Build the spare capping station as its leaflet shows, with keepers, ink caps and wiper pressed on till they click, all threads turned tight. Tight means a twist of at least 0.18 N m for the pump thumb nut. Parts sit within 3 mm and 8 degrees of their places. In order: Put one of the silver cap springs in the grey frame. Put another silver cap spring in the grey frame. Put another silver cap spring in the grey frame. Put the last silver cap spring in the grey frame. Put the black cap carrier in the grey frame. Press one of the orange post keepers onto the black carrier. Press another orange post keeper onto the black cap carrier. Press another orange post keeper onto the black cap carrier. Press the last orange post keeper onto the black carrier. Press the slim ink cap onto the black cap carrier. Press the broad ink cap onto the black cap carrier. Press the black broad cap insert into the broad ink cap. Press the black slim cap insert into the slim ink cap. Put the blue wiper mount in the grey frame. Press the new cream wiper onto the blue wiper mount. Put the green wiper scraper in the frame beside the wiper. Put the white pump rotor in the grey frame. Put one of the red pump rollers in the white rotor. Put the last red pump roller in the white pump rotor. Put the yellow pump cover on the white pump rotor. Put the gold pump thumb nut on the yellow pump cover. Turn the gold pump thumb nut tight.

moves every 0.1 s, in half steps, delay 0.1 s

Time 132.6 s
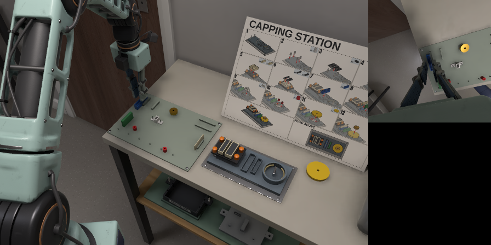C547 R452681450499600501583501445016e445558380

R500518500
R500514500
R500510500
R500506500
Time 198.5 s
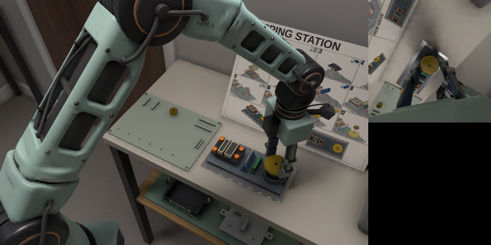C547 R546675376500600500531501405053e484549347

R500502500500502500500
hold
hold
hold
R500504500
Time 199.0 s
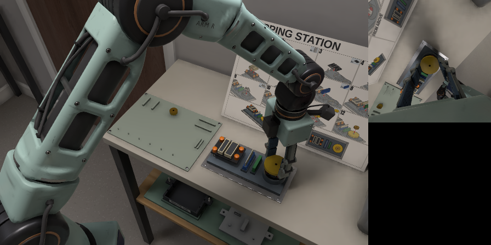C547 R546675376500600500530501405053e484549347

R500506500
R500508500
R500506500
R500504500
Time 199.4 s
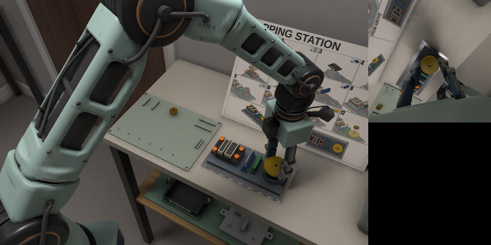C547 R546676376500600500530501405053e485550347

hold
hold
R500508500
R500514500
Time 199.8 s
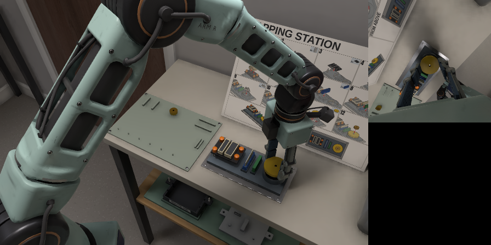C547 R546677376499600500530501405053e485550347

R500516500
R500514500
R500510500
R499506502
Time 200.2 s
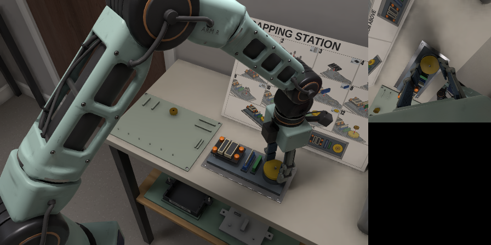C547 R546680376500600500530501405053e487552348

hold
R500500500
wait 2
R500500500500500500510
hold
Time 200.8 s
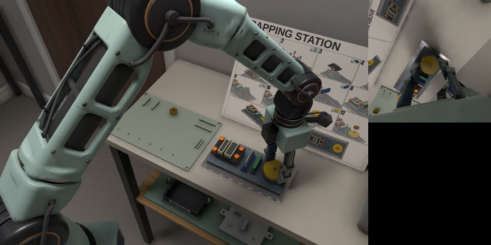C547 R546681376500600500530501405053e487552348

hold
hold
hold
hold
R500482500
